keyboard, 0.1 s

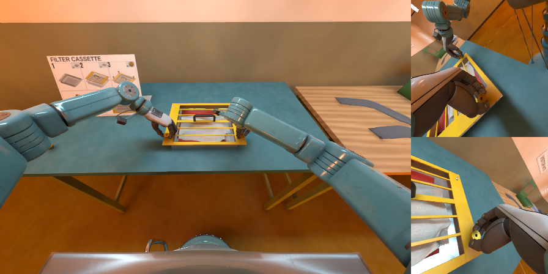R 164 461 404, -1 100 1, 74 0 67, 19, tips 15 27 125, 24 61 125, 6 62 125. L -173 463 400, 0 100 1, -100 0 7, 18, tips 15 -28 124, 24 -61 125, 5 -62 125. Base. Head 0 50. Camera 522, 0 77 64, 100 0 0

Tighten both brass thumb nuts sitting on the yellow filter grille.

R> q2 z2 thumb 0 -1 0 L> q2 z2 index 0 -1 0 middle 0 -1 0
